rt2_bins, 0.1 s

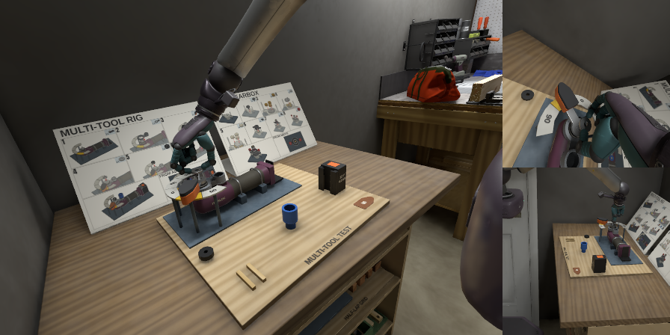R 650 170 140, 1 -1 -100, 14 99 0, 13, tips 17 27 107, 18 65 108, 6 45 65, -10 42 58, -21 41 53. Base. Camera 106 313 373, 81 -44 -40, -52 -85 -12

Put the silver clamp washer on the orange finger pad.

0 128 127 125 128 128 128 255 128 128 128 128 128 128 128 128 128 128 128 128 128 128 128 128 128 128
